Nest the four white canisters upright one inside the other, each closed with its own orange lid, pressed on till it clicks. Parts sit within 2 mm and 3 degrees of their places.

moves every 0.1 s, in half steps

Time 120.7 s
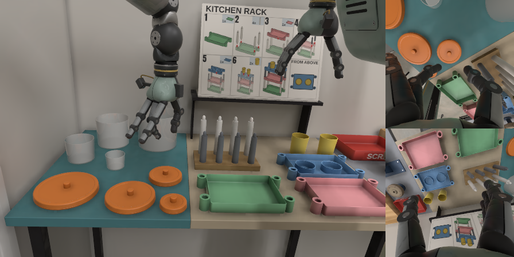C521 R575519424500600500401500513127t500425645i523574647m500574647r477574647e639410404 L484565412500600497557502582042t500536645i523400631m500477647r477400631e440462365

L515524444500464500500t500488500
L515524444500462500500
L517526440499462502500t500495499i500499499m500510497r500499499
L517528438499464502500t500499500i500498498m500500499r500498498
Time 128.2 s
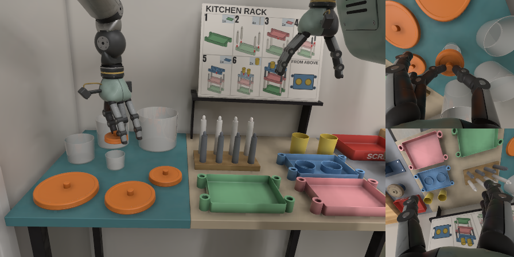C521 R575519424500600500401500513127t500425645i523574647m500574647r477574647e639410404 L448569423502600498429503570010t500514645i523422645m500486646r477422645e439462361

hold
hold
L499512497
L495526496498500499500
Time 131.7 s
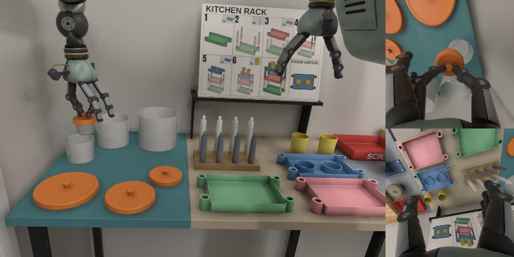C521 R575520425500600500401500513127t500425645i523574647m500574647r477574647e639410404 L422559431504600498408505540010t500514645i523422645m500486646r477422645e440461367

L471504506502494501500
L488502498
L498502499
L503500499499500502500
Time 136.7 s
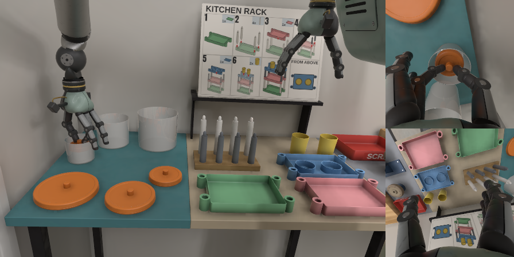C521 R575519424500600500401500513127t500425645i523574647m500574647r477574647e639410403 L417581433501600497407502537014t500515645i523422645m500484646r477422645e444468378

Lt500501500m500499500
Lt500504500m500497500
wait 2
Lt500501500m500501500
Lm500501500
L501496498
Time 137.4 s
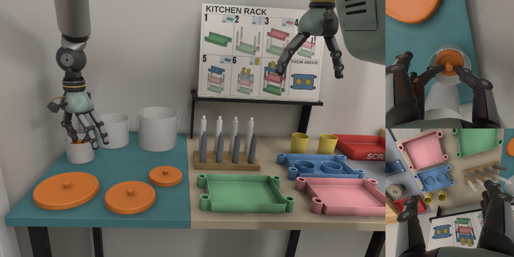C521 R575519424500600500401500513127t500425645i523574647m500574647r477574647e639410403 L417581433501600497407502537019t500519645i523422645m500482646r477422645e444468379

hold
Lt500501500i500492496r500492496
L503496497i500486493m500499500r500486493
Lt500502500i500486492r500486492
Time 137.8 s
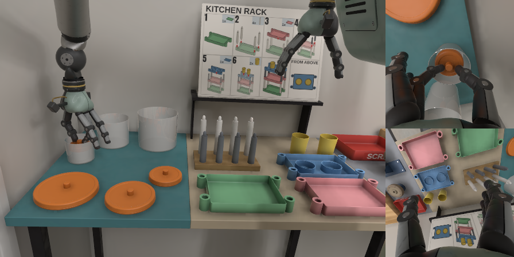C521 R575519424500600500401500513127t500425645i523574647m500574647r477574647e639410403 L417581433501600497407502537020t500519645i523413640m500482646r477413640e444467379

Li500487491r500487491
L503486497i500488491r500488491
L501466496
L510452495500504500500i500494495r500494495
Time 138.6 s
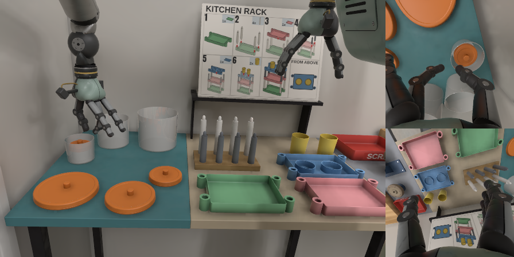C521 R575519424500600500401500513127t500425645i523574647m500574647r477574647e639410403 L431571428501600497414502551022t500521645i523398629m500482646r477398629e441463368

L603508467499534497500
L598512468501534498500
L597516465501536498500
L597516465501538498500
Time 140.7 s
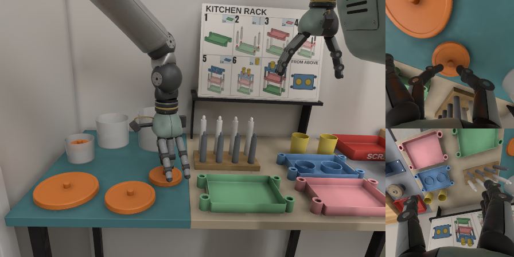C521 R575519424500600500401500513127t500425645i523574647m500574647r477574647e639410404 L485587410501600496461504592025t500522645i523398629m500479647r477398629e443467374

L503518497
L503512499
hold
hold
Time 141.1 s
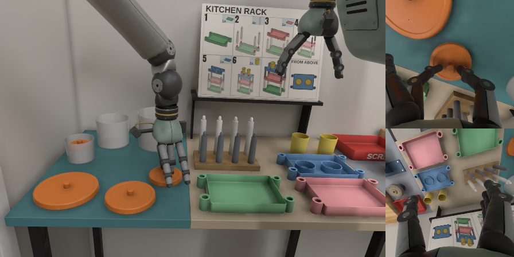C521 R575519424500600500401500513127t500425645i523574647m500574647r477574647e639410404 L485591411501600496461504592027t500523645i523398629m500479646r477398629e444468376

hold
Lt500496500m500503500
Lt500494500m500505500
hold
Lt500494500m500505500
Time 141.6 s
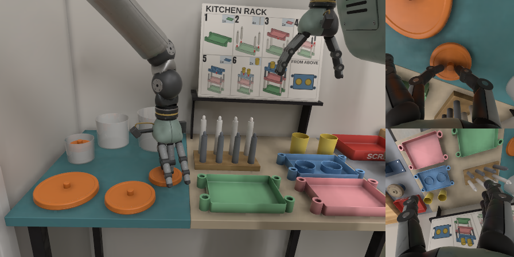C521 R575519424500600500401500513127t500425645i523574647m500574647r477574647e639410404 L485591410501600496461504592019t500519645i523398629m500482646r477398629e444468376

Lt500494500m500505500
Lt500494500m500505500
Lt500499500m500501500
Lt500496498i500501501m500506498r500501501
L501500496t500493496i500503503m500512495r500503503
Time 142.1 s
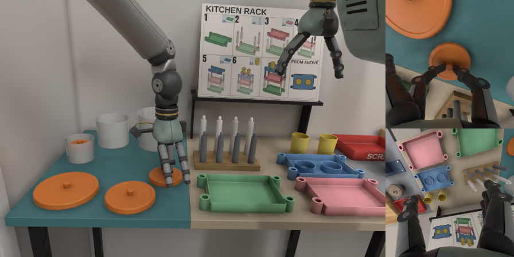C521 R575519424500600500401500513127t500425645i523574647m500574647r477574647e639410404 L485591411501600496461504592012t500515646i523398629m500485647r477398629e443468376

Lt500490495i500506505m500515493r500506505
Lt500491496i500506505m500514494r500506505
Lt500491496i500506505m500514494r500506505
Li500506505r500506505
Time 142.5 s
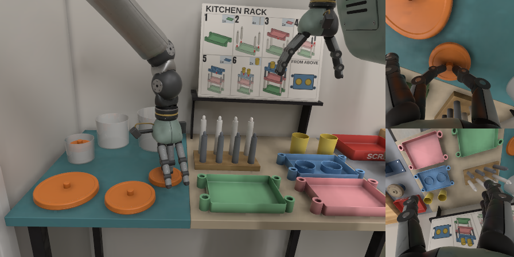C521 R575519424500600500401500513127t500425645i523574647m500574647r477574647e639410404 L485591410501600496461504592010t500514644i523404634m500486646r477404634e443468376

Li500507505r500507505
Li500507504r500507504
L501486498500498500500i500507504r500507504
L500468500i500507504r500507504
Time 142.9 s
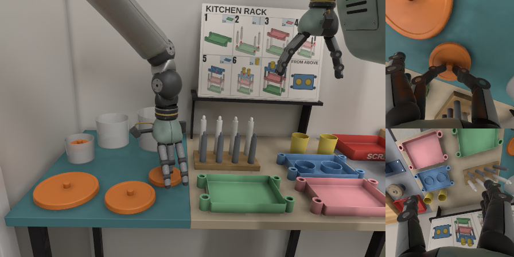C521 R575519424500600500401500513127t500425645i523574647m500574647r477574647e639410404 L485590410501600496460504592010t500514644i523412640m500486646r477412640e443468375

L486450504500492500500t500491497i500507504r500507504
L463438510500484500500i500507503r500507504
L438438516500478500500
L421448524500472500500i500504502r500503501
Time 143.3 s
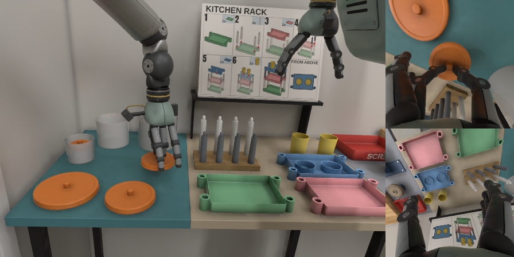C521 R575519424500600500401500513127t500425645i523574647m500574647r477574647e639410404 L477578413502600496451504587010t500514645i523421644m500486646r477420644e440464366

L410458526500468500500
L409468528500468500500
L407474529500466500500r500501500
L409478528500466500500
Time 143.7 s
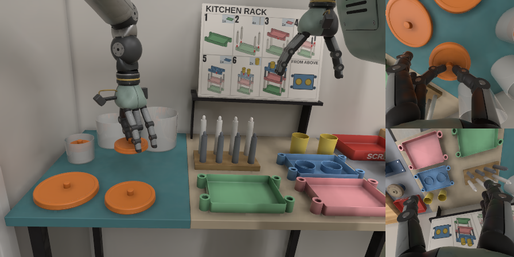C521 R575519424500600500401500513127t500425645i523574647m500574647r477574647e639410404 L457571419503600497432505573010t500514645i523422645m500486646r477422645e439462360

L405480529499464502500
L408484528499466502500
L405488529502468501500
L405492529502470501500
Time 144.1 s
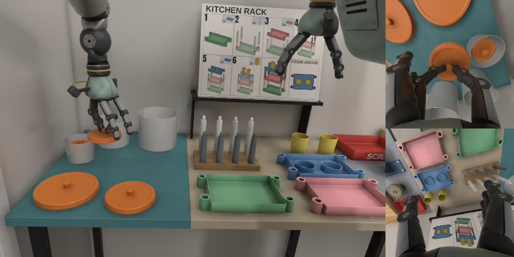C521 R575519424500600500401500513127t500425645i523574647m500574647r477574647e639410404 L436568426504600498415505553010t500514645i523422645m500486646r477422645e439462363

L412496527499472502500
L428502522499480502500
L447508517502488501500
L468512509502492501500
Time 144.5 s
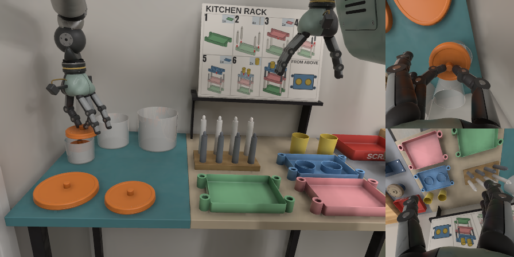C521 R575520425500600500401500513127t500425645i523574647m500574647r477574647e639410404 L420569432505600498408505539010t500514645i523422645m500486646r477422645e442464371

L485510502
L496502499
hold
hold
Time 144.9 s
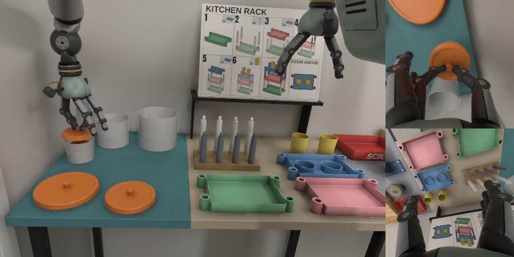C521 R575519424500600500401500513127t500425645i523574647m500574647r477574647e639410403 L417571432504600499407504537010t500514645i523422645m500486646r477422645e442465373

hold
L502510501499500504500
L501520503
L502520501
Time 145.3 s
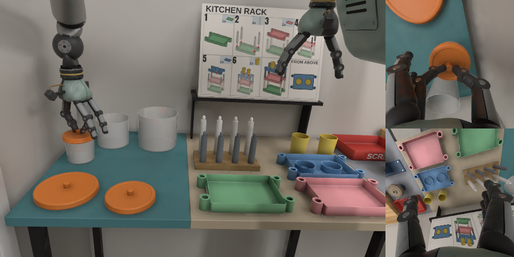C521 R575519424500600500401500513127t500425645i523574647m500574647r477574647e639410403 L417574433503600498407503537010t500514645i523422645m500486646r477422645e443466375

L503512497499500502500
L501504496
hold
hold
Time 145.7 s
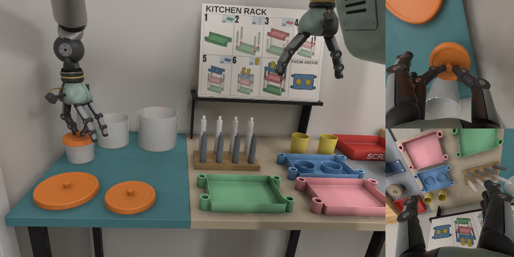C521 R575519424500600500401500513127t500425645i523574647m500574647r477574647e639410404 L417575433502600498407503537010t500514645i523422645m500486646r477422645e443466375

hold
L503500499
L503504499
L503508497
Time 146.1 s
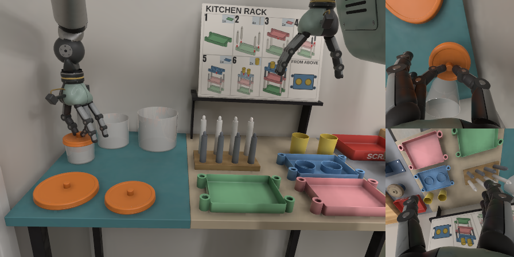C521 R575519424500600500401500513127t500425645i523574647m500574647r477574647e639410404 L417576433502600498407503537010t500514645i523422645m500486646r477422645e443467376

L503508497
L503510497
L501512496
L501512496
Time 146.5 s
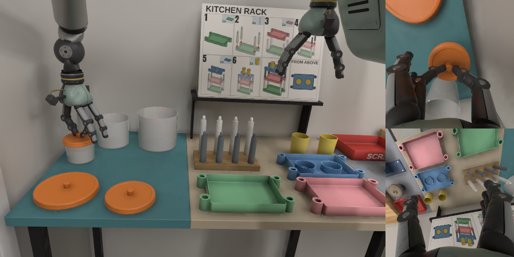C521 R575519424500600500401500513127t500425645i523574647m500574647r477574647e639410404 L417576433501600498407502537010t500513644i523422645m500486646r477422645e443467376

hold
hold
L503490497
L503466497498504499500
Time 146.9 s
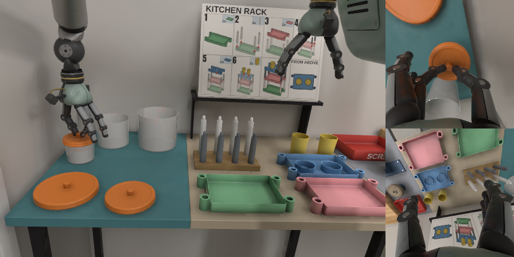C521 R575520425500600500401500513127t500425645i523574647m500574647r477574647e639410404 L417575433502600498407502537010t500514645i523422645m500486646r477422645e443467376

L504432501499514497500
L508408502501524498500
L512404508500532500500
L514414515500534500500
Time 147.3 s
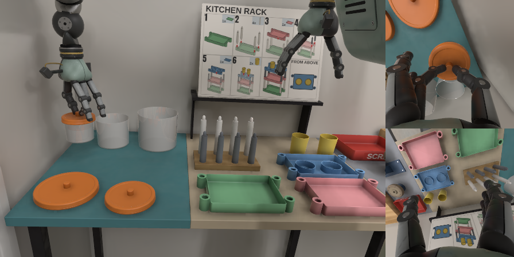C521 R575519424500600500401500513127t500425645i523574647m500574647r477574647e639410403 L418557435502600497416503554010t500514645i523422645m500486646r477422645e442462372

L516434522498530499500
L516454524498524499500
Re497502501 L517464526500522500500e511488531
L521464534500526500500e513478538
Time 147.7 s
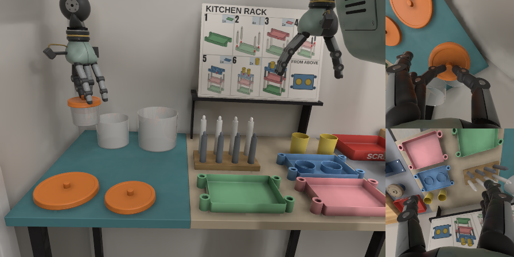C521 R575520425500600500401500513127t500425645i523574647m500574647r477574647e639410404 L421548441502600497428504570010t500514645i523422645m500486646r477422645e443460375

Re496500501 L529462547500530500500e522472555
L536470558500534500500e535472570
L540482571500536500500e543476583
L540500571500534500500e546486581
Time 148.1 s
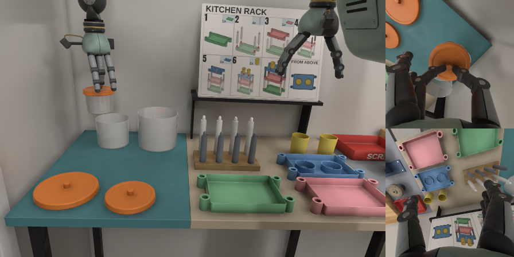C521 R575520424500600500401500513127t500425645i523574647m500574647r477574647e639410404 L428543455502600496448504585010t500514645i523422645m500486646r477422645e449454388

L537514564500528500500
L529520547501520498500
L518522524501512498500
L508514507502506501500
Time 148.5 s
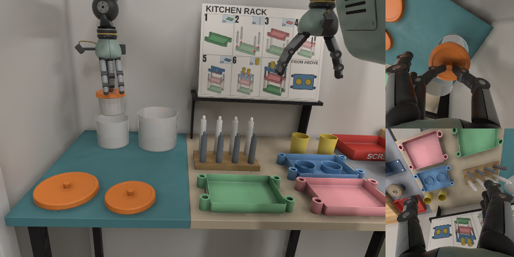C521 R575520425500600500401500513127t500425645i523574647m500574647r477574647e639410403 L433548464502600495460505592010t500514645i523422645m500486646r477422645e457455400

L504506499
hold
hold
hold
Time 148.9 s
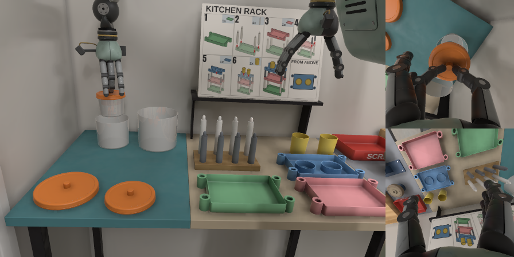C521 R575519424500600500401500513127t500425645i523574647m500574647r477574647e639410403 L433548464501600496461504592010t500514645i523422645m500486646r477422645e457456400

hold
hold
hold
hold
hold
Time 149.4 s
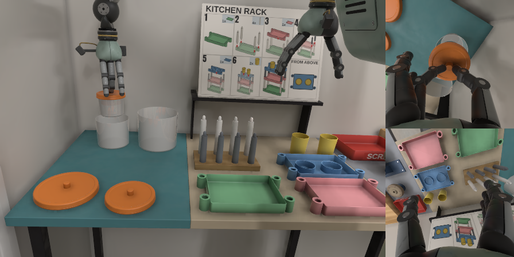C521 R575519424500600500401500513127t500425645i523574647m500574647r477574647e639410403 L433548464501600496461504592010t500514645i523422645m500486646r477422645e457456400

hold
L503516497
L504538499501500503500
L504562501503500505500
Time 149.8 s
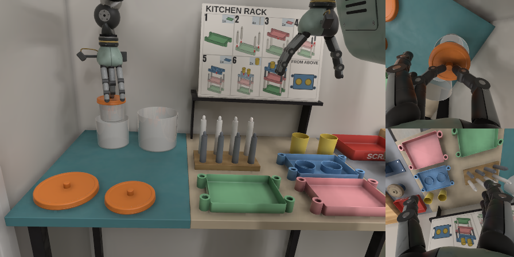C521 R575519424500600500401500513127t500425645i523574647m500574647r477574647e639410403 L433554465500600497460503592010t500514645i523422645m500486646r477422645e457458401

L502576501
L501576498
L503564497
L503544497
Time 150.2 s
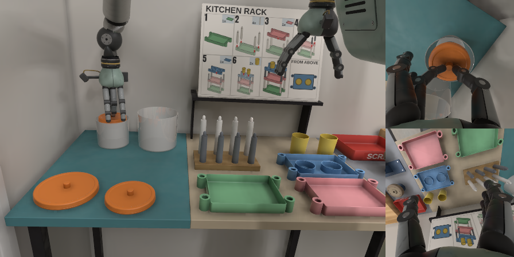C521 R575520425500600500401500513127t500425645i523574647m500574647r477574647e639410403 L433571465499600497461503592010t500514645i523422645m500486646r477422645e460466404

L504526495
L504510495
hold
hold
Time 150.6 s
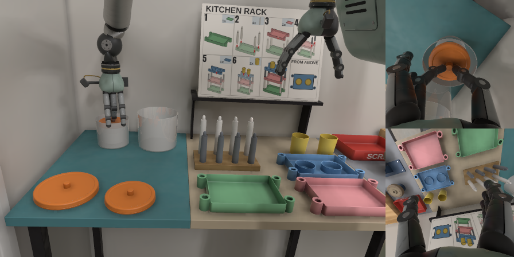C521 R575519424500600500401500513127t500425645i523574647m500574647r477574647e639410403 L433573465499600497461502592010t500514645i523422645m500486646r477422645e461468405

L503498497
hold
L503496497
hold
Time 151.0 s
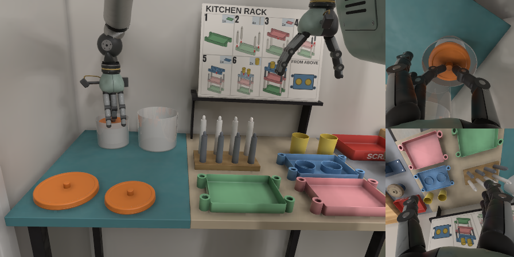C521 R575519425500600500401500513127t500425645i523574647m500574647r477574647e639410403 L433573465499600497461502592010t500514645i523422645m500486646r477422645e461468405

hold
hold
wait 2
L501500496
L501502496501500503500
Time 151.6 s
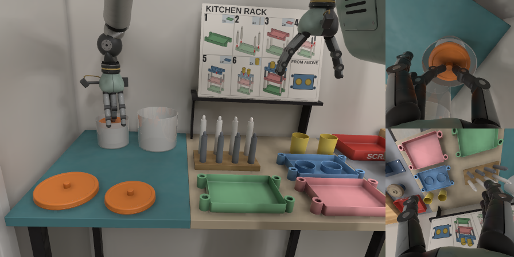C521 R575519424500600500401500513127t500425645i523574647m500574647r477574647e639410403 L433574465499600497461502592010t500514645i523422645m500486646r477422645e461468405

L504504495
L504502495
L504502495
hold
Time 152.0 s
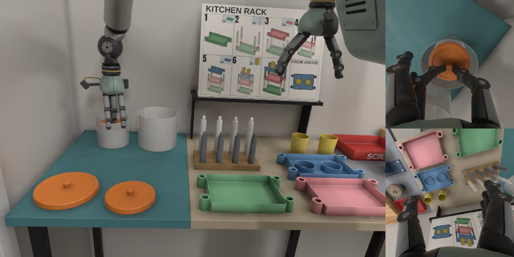C521 R575519424500600500401500513127t500425645i523574647m500574647r477574647e639410403 L433575465498600498460502592010t500514645i523422645m500486646r477422645e461469405

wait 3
Lt500495498m500507498
Lt500501500m500501500
Lm500499500
Lt500501500
L501498496t500501500m500499500
Lt500502500i500498499m500499500r500498499
Lt500504500m500497500
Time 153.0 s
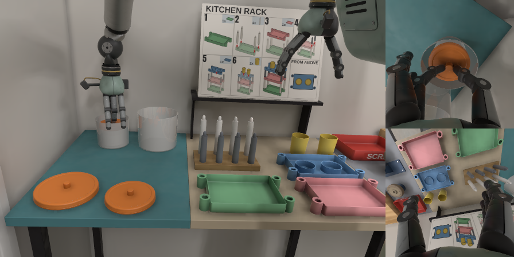C521 R575519424500600500401500513127t500425645i523574647m500574647r477574647e639410403 L433575465498600498461502592015t500516645i523422645m500484646r477422645e461469405

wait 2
Lm500500499
L503496497m500501500
Lm500501500
Lt500501500i500496498r500496498
Li500487493m500499500r500486493
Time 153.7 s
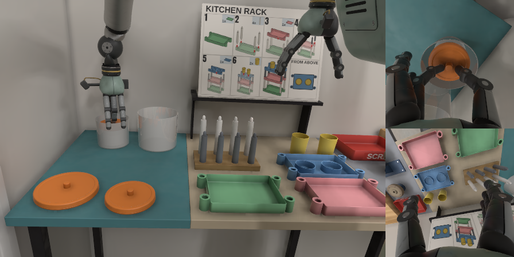C521 R575519424500600500401500513127t500425645i523574647m500574647r477574647e639410403 L433575465498600498461502592020t500519645i523420644m500482646r477420644e461469405

Lt500501500i500486492r500484491
Lt500501500i500487491r500487491
Li500489492r500490492
L503484497i500491493r500492494
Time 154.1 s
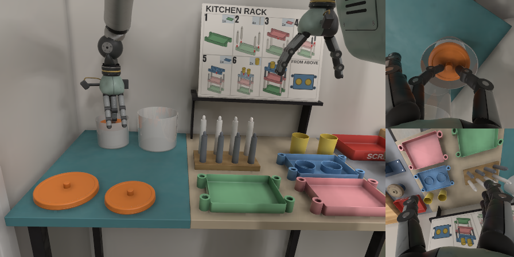C521 R575519424500600500401500513127t500425645i523574647m500574647r477574647e639410403 L433575465498600498461502592022t500520645i523404635m500481646r477404634e461469405

L503462497i500494495
L507450483r500497498
L516452463i500497497
L524466436
